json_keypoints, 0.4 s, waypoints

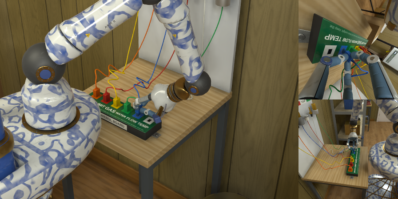R 359 -80 806, -7 77 -63, 9 64 77, 12, tips 0 -8 145, 15 6 145, -15 7 144. Camera -647 -910 1717, 65 52 -56, 62 -78 0
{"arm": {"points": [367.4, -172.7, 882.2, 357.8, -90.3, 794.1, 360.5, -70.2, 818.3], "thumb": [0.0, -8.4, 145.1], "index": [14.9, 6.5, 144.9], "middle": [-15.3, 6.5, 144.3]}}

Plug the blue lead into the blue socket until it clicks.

{"arm": {"points": [356.8, -165.5, 884.6, 354.3, -87.1, 793.2, 354.9, -73.0, 807.4], "thumb": [0.0, -6.5, 144.4], "index": [-3.0, 2.5, 135.9], "middle": [2.1, 1.9, 135.4]}}
